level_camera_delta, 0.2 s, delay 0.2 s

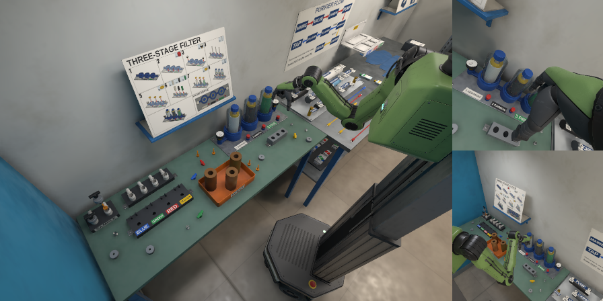R 295 714 913, 0 100 0, -61 0 79, 61, tips 15 -5 124, 15 99 125, 6 43 74, -10 40 66. Base. Camera 1010, 3 77 64, 100 -3 0

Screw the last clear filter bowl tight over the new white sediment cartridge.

done
